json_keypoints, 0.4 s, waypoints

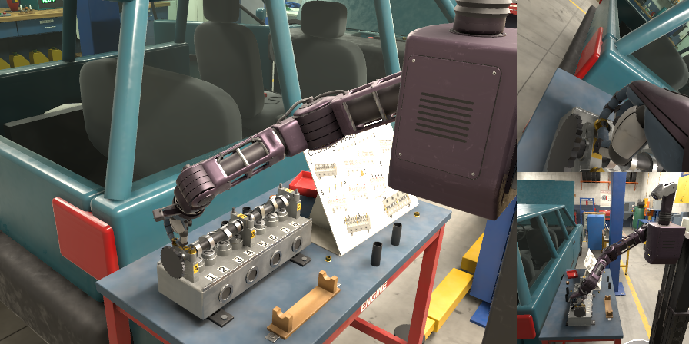R 562 91 970, 0 0 -100, 94 -34 0, 2, tips 9 28 90, 16 49 92, 6 37 54, -8 34 49, -18 33 44. Base. Camera -155 694 1559, 58 -71 -41, -77 -64 2
{"arm": {"points": [561.6, 90.1, 1089.6, 551.3, 94.3, 969.6, 572.2, 86.8, 969.6], "thumb": [9.5, 28.1, 90.4], "index": [15.7, 49.2, 92.1], "middle": [5.5, 36.6, 54.1], "ring": [-8.4, 33.6, 48.8], "little": [-17.8, 33.1, 44.4]}, "base": [0.0, 0.0, 0.000]}

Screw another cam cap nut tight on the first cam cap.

{"arm": {"points": [559.8, 89.3, 1088.9, 550.8, 93.8, 968.9, 569.0, 85.4, 968.9], "thumb": [19.0, 51.3, 74.5], "index": [20.7, 27.3, 75.1], "middle": [5.5, 37.6, 52.9], "ring": [-8.5, 35.4, 47.1], "little": [-17.5, 34.0, 43.0]}, "base": [0.0, 0.1, 0.000]}
